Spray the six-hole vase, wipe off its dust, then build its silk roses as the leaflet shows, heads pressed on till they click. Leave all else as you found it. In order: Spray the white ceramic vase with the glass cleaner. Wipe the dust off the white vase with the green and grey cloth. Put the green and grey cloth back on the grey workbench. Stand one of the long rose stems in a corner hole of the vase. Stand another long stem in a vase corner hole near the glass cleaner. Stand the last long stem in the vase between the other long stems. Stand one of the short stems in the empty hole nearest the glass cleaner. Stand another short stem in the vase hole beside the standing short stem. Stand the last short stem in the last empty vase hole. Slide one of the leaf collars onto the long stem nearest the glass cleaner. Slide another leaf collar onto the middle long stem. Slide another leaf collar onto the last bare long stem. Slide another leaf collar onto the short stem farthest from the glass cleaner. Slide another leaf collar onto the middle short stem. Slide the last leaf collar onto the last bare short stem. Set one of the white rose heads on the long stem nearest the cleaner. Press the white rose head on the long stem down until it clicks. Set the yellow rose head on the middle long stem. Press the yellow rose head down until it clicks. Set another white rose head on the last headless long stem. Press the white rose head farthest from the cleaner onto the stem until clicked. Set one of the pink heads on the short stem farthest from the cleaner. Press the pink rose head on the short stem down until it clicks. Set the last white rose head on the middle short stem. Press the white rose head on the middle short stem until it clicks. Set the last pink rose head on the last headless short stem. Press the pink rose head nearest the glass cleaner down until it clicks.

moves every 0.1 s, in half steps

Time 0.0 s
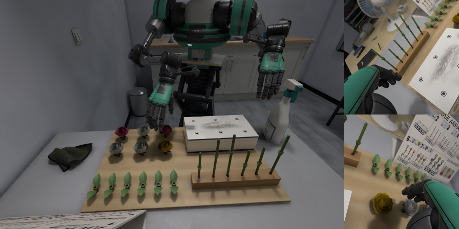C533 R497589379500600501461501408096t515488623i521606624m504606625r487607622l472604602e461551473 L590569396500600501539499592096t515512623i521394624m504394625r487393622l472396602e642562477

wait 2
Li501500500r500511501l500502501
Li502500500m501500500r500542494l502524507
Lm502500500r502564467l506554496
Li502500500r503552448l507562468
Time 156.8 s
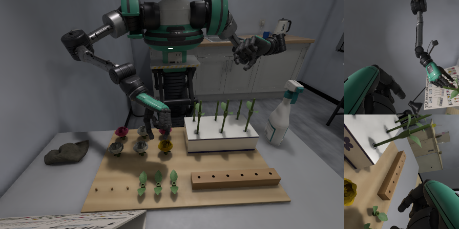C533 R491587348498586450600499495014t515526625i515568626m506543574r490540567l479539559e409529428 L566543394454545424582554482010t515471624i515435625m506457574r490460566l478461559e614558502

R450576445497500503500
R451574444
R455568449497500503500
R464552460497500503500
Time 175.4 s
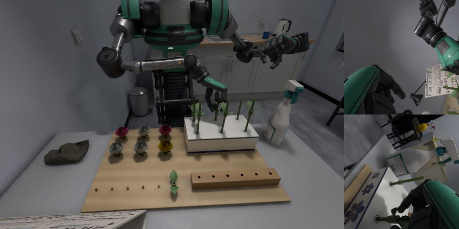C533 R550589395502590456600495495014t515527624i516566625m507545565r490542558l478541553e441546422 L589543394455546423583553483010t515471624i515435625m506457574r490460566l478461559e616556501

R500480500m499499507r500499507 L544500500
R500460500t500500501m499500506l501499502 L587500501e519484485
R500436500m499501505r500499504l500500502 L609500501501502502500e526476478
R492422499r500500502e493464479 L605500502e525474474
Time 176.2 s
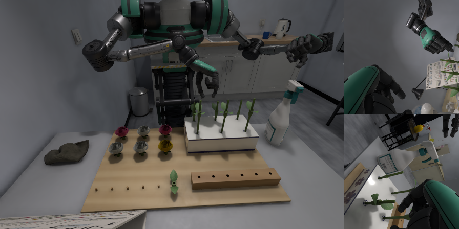C533 R536572395503590456600495496014t515527625i516567625m506543574r490540566l479539559e427537421 L613543395454546424582554482010t515471624i515435625m506457574r490460566l478461559e622551496

R389498503
R394502497
R404514475
R418528451498502501500
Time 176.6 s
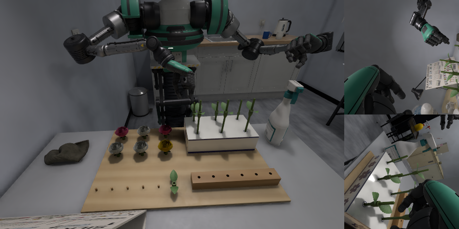C533 R514573394503590456600495496014t515527625i516567625m506543574r490540566l479539559e406532432 L613543395454546424582554482010t515471624i515435625m506457574r490460566l478461559e622551496

R446542428497502503500
R472550412495500504500
R488554406495500504500
R492552405495502504500
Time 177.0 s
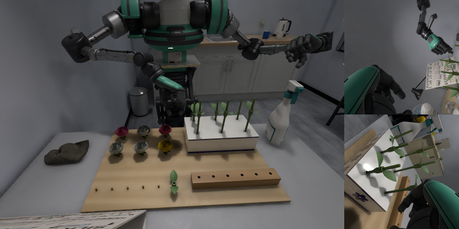C533 R506583376501589454600497495014t515527625i516567625m506543574r490540566l479539559e406532433 L613543395454546424582554483010t515471624i515435625m506457574r490460566l478461559e622551496

R492552405494502502500
R492552405494500502500e540506470
R492554405494500502500
R491552404494500502500
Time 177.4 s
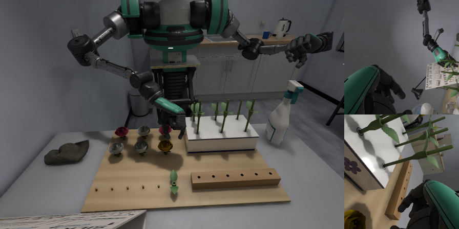C533 R504594356499587451600498495014t515527625i516567625m506543574r490540566l479539559e415534426 L613543395454546424583554483010t515471624i515435625m506457574r490460566l478461559e622551496

R492552405494502502500
R493550410494502502500
R494542427
R495530447497500503500
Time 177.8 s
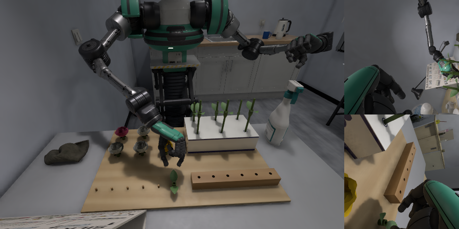C533 R503605337497586449600500494014t515527625i516567625m506543574r490540566l479540559e427538421 L613543395454546424582554483010t515471624i515435625m506457574r490460566l478461559e622551496

R499516470
hold
hold
hold
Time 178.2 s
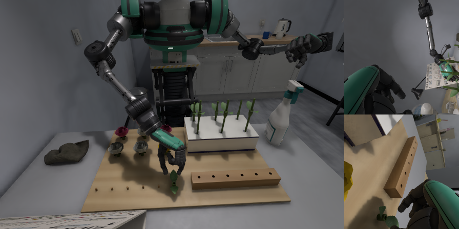C533 R503607333497585448600500494014t515527625i516567625m506543574r490540566l479539559e432539420 L613543395454546424582554482010t515471624i515435625m506457574r490460566l478461559e622551496

R504518492
R506536485
R507544486
R502542490t500504500i500497500
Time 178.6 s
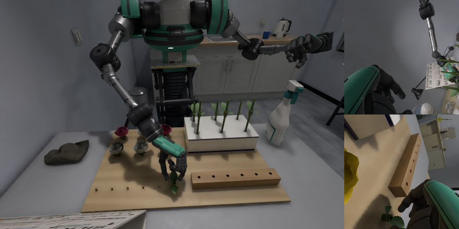C533 R504612331497585448600500494014t515527625i516567625m506543574r490540566l479539559e437542420 L613543395454546424582554483010t515471624i515435625m506457574r490460566l478461559e622551496

R500532497t500506500i500495500
R500520500t500506500
Rt500506500i500495500
R500500500t500505500i500495500
